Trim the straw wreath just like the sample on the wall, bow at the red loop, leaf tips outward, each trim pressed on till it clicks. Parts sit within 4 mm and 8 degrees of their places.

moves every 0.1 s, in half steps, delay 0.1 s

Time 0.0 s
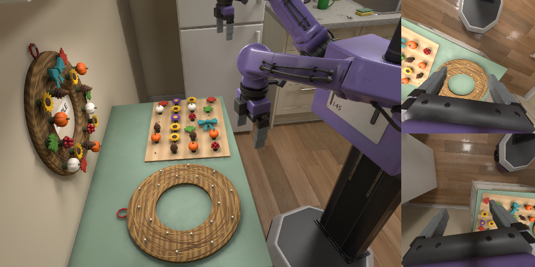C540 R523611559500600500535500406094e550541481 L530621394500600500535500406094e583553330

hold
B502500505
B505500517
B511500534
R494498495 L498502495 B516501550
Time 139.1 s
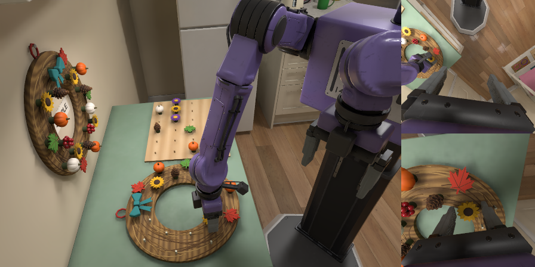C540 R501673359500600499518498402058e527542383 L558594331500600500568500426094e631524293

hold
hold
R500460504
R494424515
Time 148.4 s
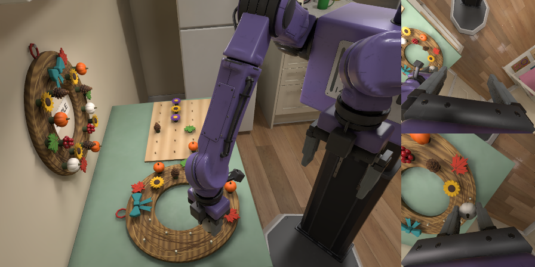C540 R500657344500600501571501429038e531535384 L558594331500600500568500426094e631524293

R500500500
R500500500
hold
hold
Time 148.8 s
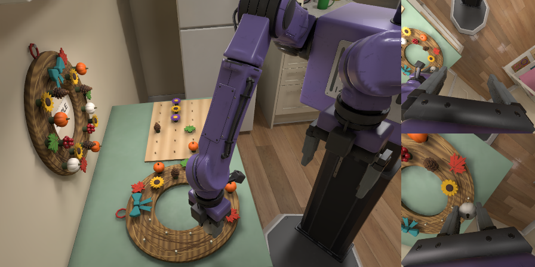C540 R500657343500600500571500430038e531535384 L557594331500600500568500426094e631524293

hold
hold
R500534500504500502500
R500566500504502505500e489552478
R503576499
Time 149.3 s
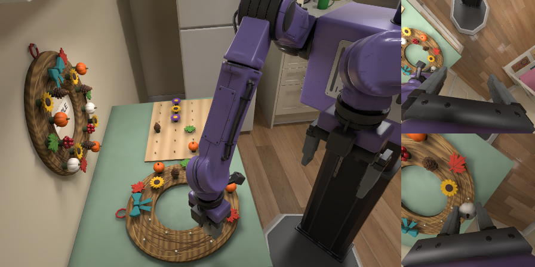C540 R500660343500600501571501430038e530536384 L558594331500600500568500426094e631524293

R501558498501500503500
R500540500
R499530502
R500522500
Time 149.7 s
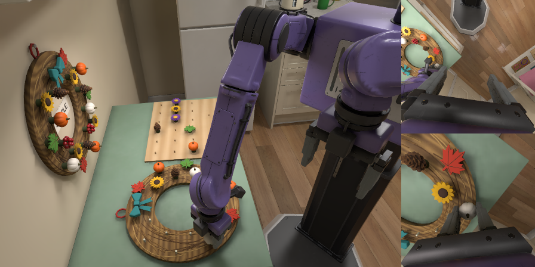C540 R500670343498600502571503430038e528545381 L558594331500600500568500426094e631524293

hold
hold
hold
R500510500
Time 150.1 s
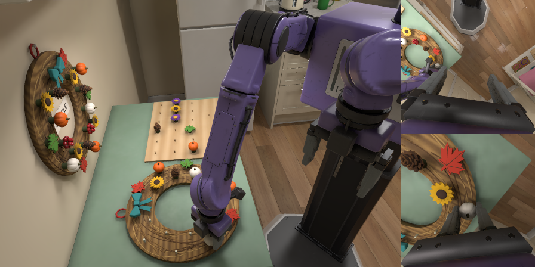C540 R500671343498600502571503430038e528547380 L558594331500600500568500426094e631524293

hold
hold
R500502500
R500496500
R500494500
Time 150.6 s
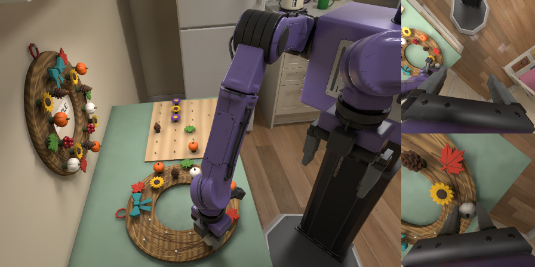C540 R500671343498600502571503430038e528547380 L558594331500600500568500426094e631524293

hold
hold
hold
hold
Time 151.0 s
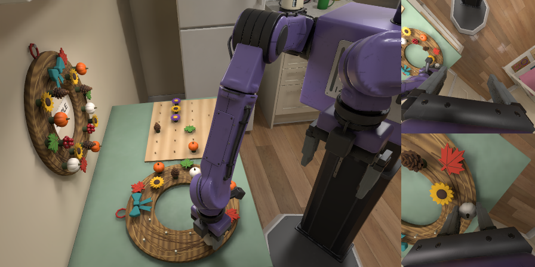C540 R500671343498600502571502430038e528546380 L557594331500600500568500426094e631524293

hold
R500500500
R500502500502500501514
hold
hold
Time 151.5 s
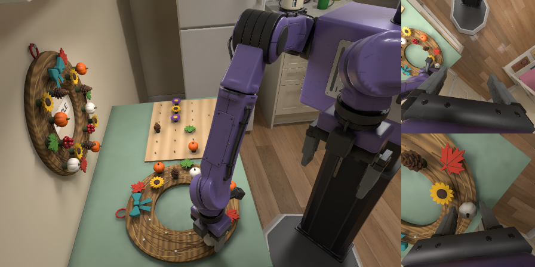C540 R500671343498600502571503430052e528546380 L557594331500600500568500426094e631524293

hold
hold
hold
R501472503
R500444509
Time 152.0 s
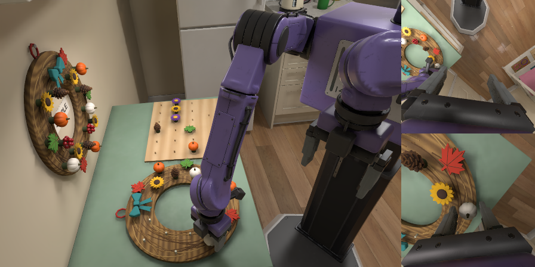C540 R500671343498600502571503430052e528546380 L557594331500600500568500426094e631524293

R491426538
R485432571498500499495
R479454604
R477478621
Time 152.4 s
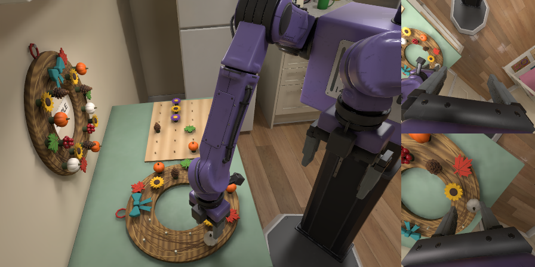C540 R499660349498600502571503430049e528536385 L558594331500600500568500426094e631524293

R477496630
R480502632
R487502633501500498500
R494500632
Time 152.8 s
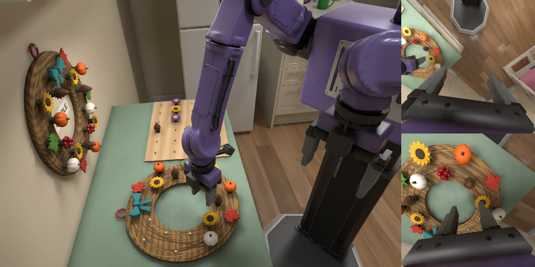C540 R495658372498600501571502430047e522527397 L557594331500600500568500426094e631524293

R500498633
R506500634
R512504633
R517508631501500498500
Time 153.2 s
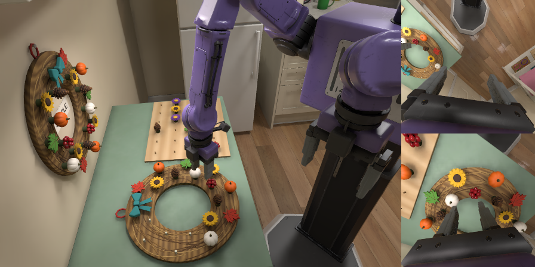C540 R495658396499600501571501430047e516522410 L558594331500600500568500426094e631524293

R523514627
R530518629
R535520627500500500500
R538520622
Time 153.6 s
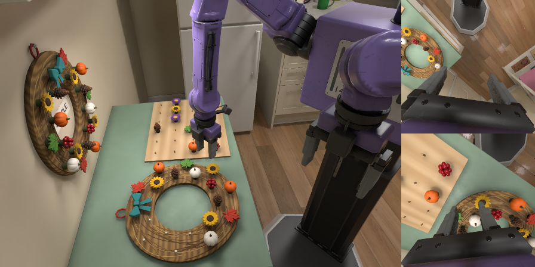C540 R499660420500600500571501430047e511522423 L558594331500600500568500426094e631524293

R536514603
R530508577
R518504543
R508502520
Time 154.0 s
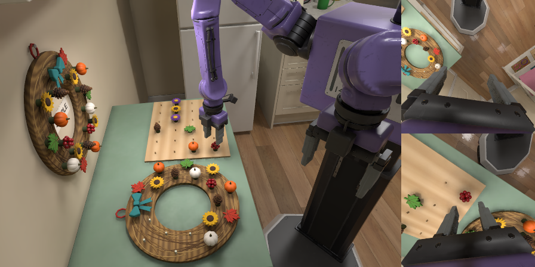C540 R506663439500600500571500430047e507524436 L557594331500600500568500426094e631524293

hold
hold
hold
hold
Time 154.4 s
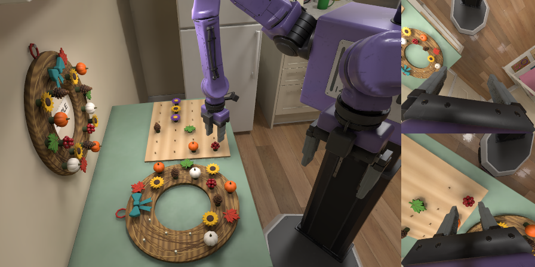C540 R507663441500600500571501430047e506524437 L558594331500600500568500426094e631524293

hold
hold
R501526498
R501552498498502499500
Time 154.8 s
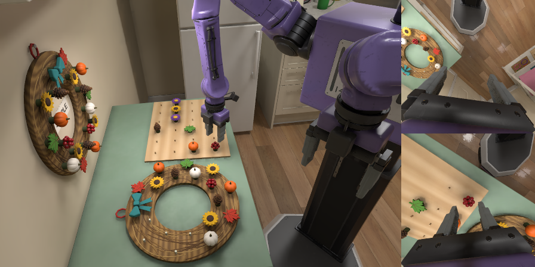C540 R507663441500600500571501430047e506524437 L558594331500600500568500426094e631524293

R502566501
R500558500
R500540500
R501522498
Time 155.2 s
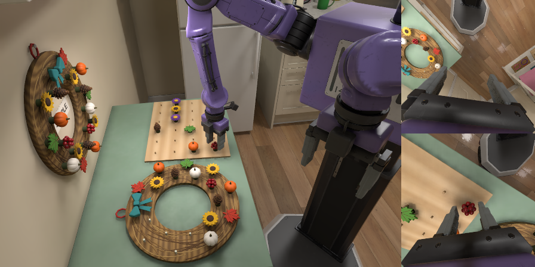C540 R507674441500600500571500429047e500535436 L557594331500600500568500426094e631524293

hold
hold
R500500500
hold
hold
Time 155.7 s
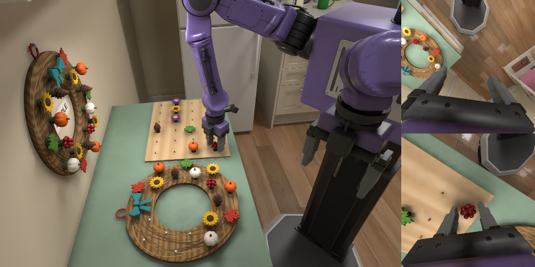C540 R507676441500600500571500429047e499538435 L558594331500600500568500426094e631524293

R502500501500500500460
R502498501500500500460
R500498500500500500467
R500498500
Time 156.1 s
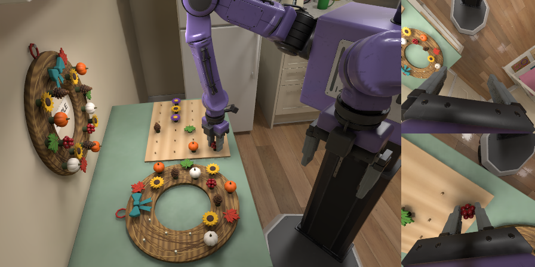C540 R507676441500600500571500429032e498538435 L558594331500600500568500426094e631524293

hold
hold
R500472500
R499442497
R491412482
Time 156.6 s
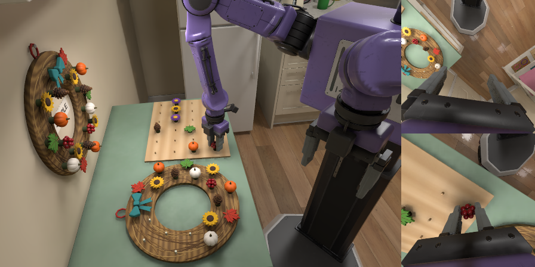C540 R507675441500600500571500429032e499536435 L557594331500600500568500426094e631524293

R483404459500498500500
R467422429
R456452403503496499500
R449480385
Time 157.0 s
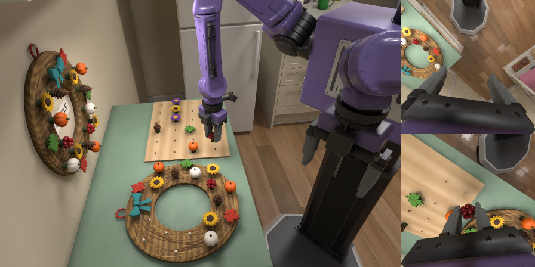C540 R504659435500600499571500430032e510520435 L558594331500600500568500426094e631524293

R451494377501496498500
R458500374498496499500
R463500372497496501500
R469498373497496501500
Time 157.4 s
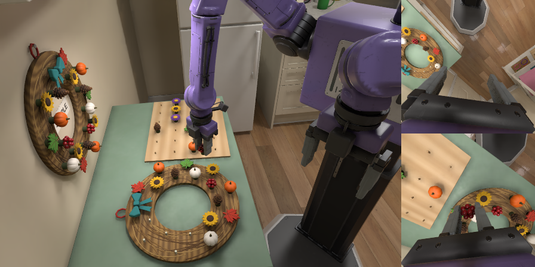C540 R495657414500600501573500431032e513520422 L557594331500600500568500426094e631524293

R472498372
R476500370498496499500
R478500369
R483502369500496500500
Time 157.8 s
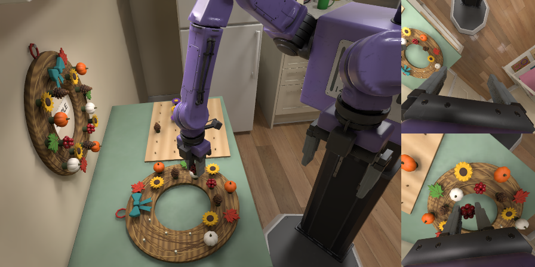C540 R490656391500600500574500433032e514524410 L558594331500600500568500426094e631524293

R489504370499496502500
R494508370
R496510374497496501500
R496508392
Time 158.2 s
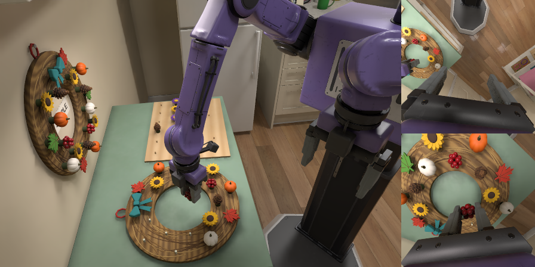C540 R487657367500600501576500435032e517531398 L558594331500600500568500426094e631524293

R498506418
R497502453
R500500479
hold
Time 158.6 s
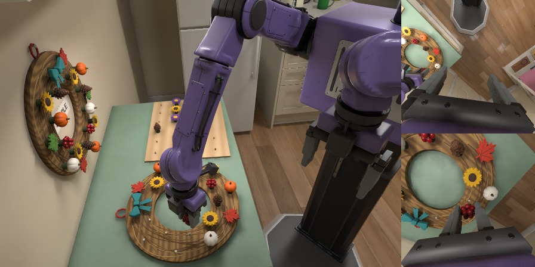C540 R486659350500600500577500436032e519538391 L557594331500600500568500426094e631524293

hold
hold
hold
hold
R499534502503498504500
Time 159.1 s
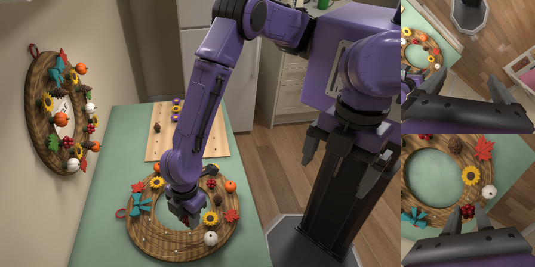C540 R486659350500600500577500436032e519538391 L558594331500600500568500426094e631524293

R496566503504498505500
R499576502
R498558499
R500540500
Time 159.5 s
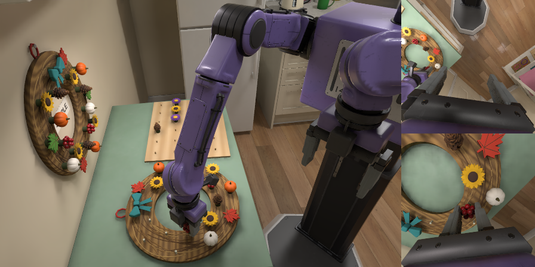C540 R486669350499600502577502436032e518545388 L558594331500600500568500426094e631524293

R501532503
R501526503
R499528502
hold
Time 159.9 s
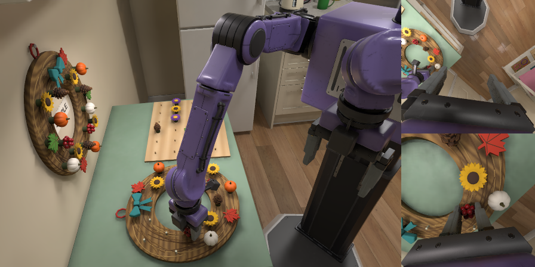C540 R486673350498600502577503436032e518550387 L558594331500600500568500426094e631524293

hold
hold
hold
hold
R497502501
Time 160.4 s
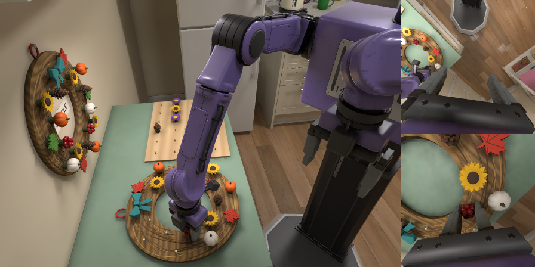C540 R486673350498600502577503436032e518550387 L558594331500600500568500426094e631524293

R497496501
R497494501
hold
hold
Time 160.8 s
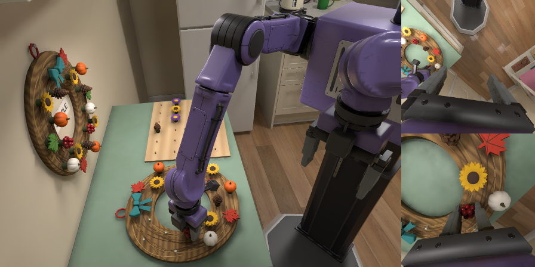C540 R486673350498600502577503436032e518550387 L557594331500600500568500426094e631524293

hold
hold
R500496500
hold
hold
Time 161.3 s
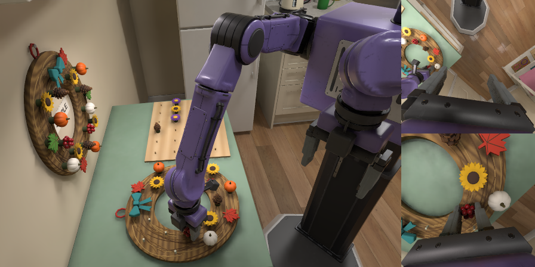C540 R486673350498600502577503436032e518549387 L557594331500600500568500426094e631524293

hold
R502500501
R502502501500500500515
hold
hold
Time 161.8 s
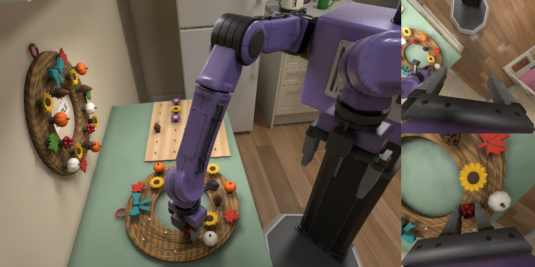C540 R485673350497600502577503436045e518550386 L557594331500600500568500426094e631524293

hold
hold
hold
R501458507
R499420520
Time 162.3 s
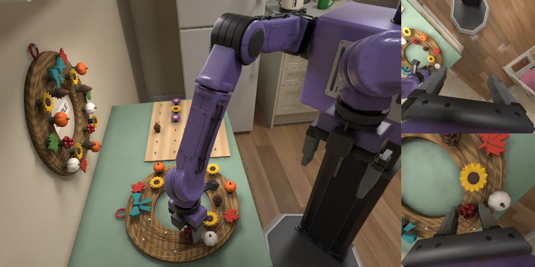C540 R486673350498600502577503436047e518550387 L558594331500600500568500426094e631524293

R496408554500492500500
R496432593501482498514
R495464622501474498500
R491486633501472498500
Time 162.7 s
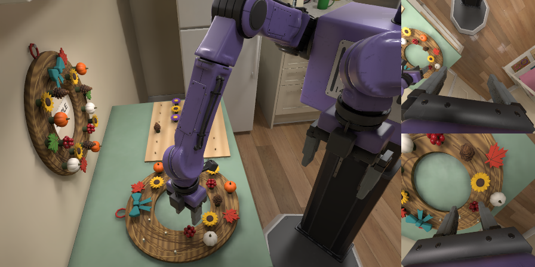C540 R485659358498600501580503440053e518536393 L558594331500600500568500426094e631524293

R492498636501472498500
R494500637501472498500
R495500635501472498500
R496500636500472500500
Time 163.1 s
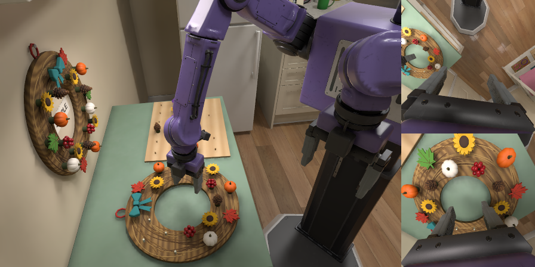C540 R484658383498600501589502455061e513528408 L557594331500600500568500426094e631524293

R495500635500472500500
R494500637501472498500
R492500636501472498500
R492500636501472498500
